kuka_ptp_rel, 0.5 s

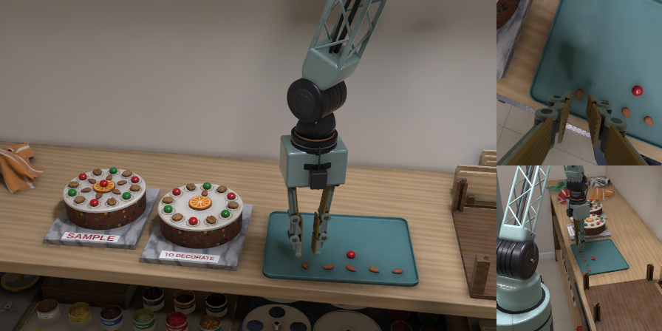R joints -58 36 123 0 20 43, 366 536 69, 1 1 -100, 27 -96 -1, 26. Torso joints 157. Camera -780 504 883, 87 12 -48, 13 -99 0

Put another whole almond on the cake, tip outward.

PTP_REL {A1 0.02, A2 1.57, A3 0.21, A4 0.04, A5 -1.75, A6 -0.06}
